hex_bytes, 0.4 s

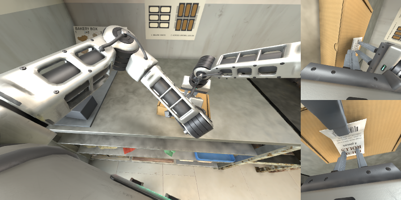R 207 383 377, 10 94 32, -96 0 30, 30. L 181 376 299, 24 57 78, 17 -82 55, 0. Base. Head 19 49. Camera 479, 0 75 66, 100 0 0

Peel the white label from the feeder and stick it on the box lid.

8167FD827800800800BAB8058177FB7F57F27E9DD1800800800800800
